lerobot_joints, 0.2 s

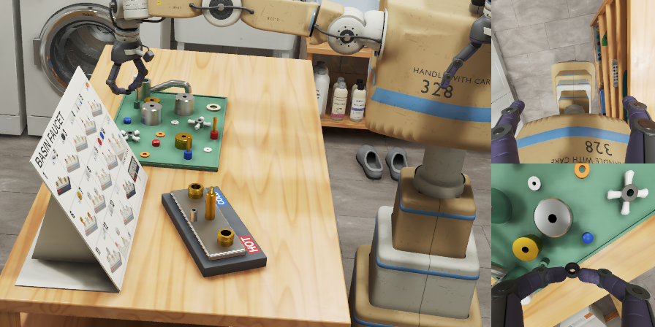R joints 6 100 -76 21 -60 69 68, -11 -814 936, 0 -1 -100, 83 -55 0, 12, tips 0 -16 130, 0 13 130. L joints 165 -12 -120 82 -41 76 -70, 283 -8 1186, 0 0 -100, 0 -100 0, 126, tips 0 75 146, 0 -74 147. Torso joints 469. Base. Camera 1847 -322 1810, -87 -8 -48, -13 99 8
{"right_j1.pos": 6.0, "right_j2.pos": 100.1, "right_j3.pos": -76.2, "right_j4.pos": 21.1, "right_j5.pos": -59.6, "right_j6.pos": 68.9, "right_j7.pos": 68.1, "right_grip.pos": 10, "right_thumb_x.pos": 0.0, "right_thumb_y.pos": -15.6, "right_thumb_z.pos": 129.6, "right_index_x.pos": 0.0, "right_index_y.pos": 13.3, "right_index_z.pos": 130.2, "left_j1.pos": 164.7, "left_j2.pos": -12.0, "left_j3.pos": -119.6, "left_j4.pos": 81.6, "left_j5.pos": -41.1, "left_j6.pos": 76.5, "left_j7.pos": -69.5, "left_grip.pos": 100, "left_thumb_x.pos": 0.0, "left_thumb_y.pos": 74.6, "left_thumb_z.pos": 146.0, "left_index_x.pos": 0.0, "left_index_y.pos": -74.0, "left_index_z.pos": 146.5, "t1.pos": 469.4, "forward.pos": 0.0, "left.pos": 0.0, "turn_left.pos": 0.0}

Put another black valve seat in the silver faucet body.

{"right_j1.pos": 10.2, "right_j2.pos": 108.3, "right_j3.pos": -63.7, "right_j4.pos": 33.8, "right_j5.pos": -72.3, "right_j6.pos": 54.9, "right_j7.pos": 60.0, "right_grip.pos": 0, "right_thumb_x.pos": 0.0, "right_thumb_y.pos": -3.5, "right_thumb_z.pos": 122.0, "right_index_x.pos": 0.0, "right_index_y.pos": -6.0, "right_index_z.pos": 117.6, "left_j1.pos": 164.8, "left_j2.pos": -12.1, "left_j3.pos": -119.7, "left_j4.pos": 81.4, "left_j5.pos": -41.1, "left_j6.pos": 76.6, "left_j7.pos": -69.6, "left_grip.pos": 100, "left_thumb_x.pos": 0.0, "left_thumb_y.pos": 74.6, "left_thumb_z.pos": 146.0, "left_index_x.pos": 0.0, "left_index_y.pos": -74.0, "left_index_z.pos": 146.5, "t1.pos": 468.8, "forward.pos": 0.0, "left.pos": 0.0, "turn_left.pos": 0.0}
